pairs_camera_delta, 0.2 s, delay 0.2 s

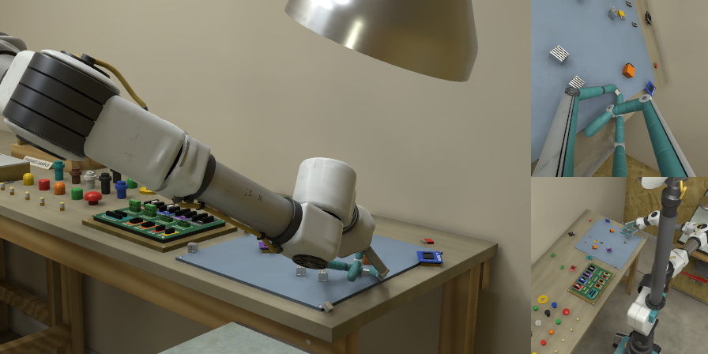R 169 149 1178, 31 45 84, 92 -35 -15, 34, tips 0 -13 199, -38 -22 123, -11 7 201. Base. Camera 418, 2 -98 -22

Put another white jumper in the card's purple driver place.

position x=-1 y=-16 z=-4 grip=-15 thumb thumb_x=+0 thumb_y=+6 thumb_z=-2 index index_x=+0 index_y=+0 index_z=+0 middle middle_x=+5 middle_y=-8 middle_z=-3 | base forward=+0 left=+0 turn_left=+0.0
